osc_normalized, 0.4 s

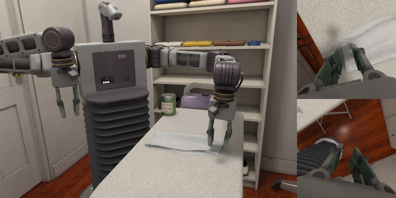R 447 -255 1044, -1 0 -100, 1 -100 0, 30. L 657 202 918, -5 -4 -100, -72 -69 7, 37. Camera 1228 -286 1283, -89 36 -28, 39 92 -4

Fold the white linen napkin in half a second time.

[0.000, 0.000, 0.000, 0.000, 0.000, 0.000, 0.46, 0.000, 0.001, -0.061, 0.001, 0.002, -0.115, 0.34]
